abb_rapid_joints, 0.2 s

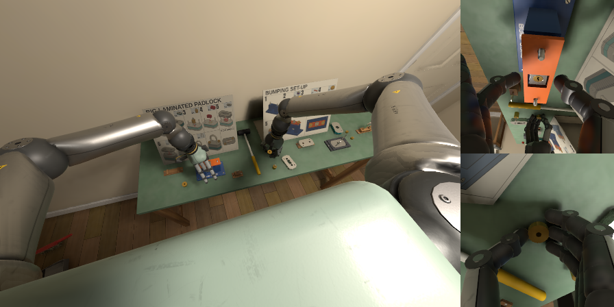R joints 82 50 -121 87 -52 -3 -99, 499 -362 868, 0 0 -100, -69 -73 0, 21, tips 0 -19 144, 23 18 146, 0 20 146, -23 17 146. L joints 74 23 -97 93 -61 -8 -26, 482 -13 946, -3 -31 -95, 100 -4 -1, 41, tips 0 30 145, 23 -88 141, 0 -28 147, -23 -88 141. Torso joints 889. Base. Head -16 58. Camera 122 -21 1600, 50 -15 -85, -28 -96 0
T_ROB_R: MoveAbsJ [82.1,50.0,-121.5,87.3,-52.0,-3.4,-98.9], vmax, fine, tool0;
T_ROB_R: g_MoveTo 21.4;
T_ROB_R: Set_thumb [0.0,-18.9,144.1];
T_ROB_R: Set_index [23.0,17.7,145.7];
T_ROB_R: Set_middle [0.0,20.2,146.5];
T_ROB_R: Set_ring [-23.0,17.4,145.9];
T_ROB_L: MoveAbsJ [73.9,22.6,-97.0,93.4,-61.0,-7.7,-25.7], vmax, fine, tool0;
T_ROB_L: g_MoveTo 40.9;
T_ROB_L: Set_thumb [0.0,30.3,144.8];
T_ROB_L: Set_index [23.0,-88.1,140.6];
T_ROB_L: Set_middle [0.0,-28.3,146.6];
T_ROB_L: Set_ring [-23.0,-88.1,140.6];
Set_torso [888.8];
Set_base [0.0,0.0,0.0];
Set_head [-16.4,58.5];

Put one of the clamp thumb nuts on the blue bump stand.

T_ROB_R: MoveAbsJ [82.1,49.9,-121.5,87.3,-52.1,-3.4,-98.9], vmax, fine, tool0;
T_ROB_R: g_MoveTo 5.3;
T_ROB_R: Set_thumb [0.0,-11.5,141.6];
T_ROB_R: Set_index [23.0,14.6,145.2];
T_ROB_R: Set_middle [0.0,13.8,145.0];
T_ROB_R: Set_ring [-23.0,14.2,145.3];
T_ROB_L: MoveAbsJ [74.0,22.6,-96.9,93.5,-61.2,-7.6,-25.6], vmax, fine, tool0;
T_ROB_L: g_MoveTo 44.0;
T_ROB_L: Set_thumb [0.0,31.4,144.8];
T_ROB_L: Set_index [23.0,-96.9,134.3];
T_ROB_L: Set_middle [0.0,-30.2,146.6];
T_ROB_L: Set_ring [-23.0,-97.0,134.2];
Set_base [0.0,0.1,0.0];
Set_head [-16.2,58.4];
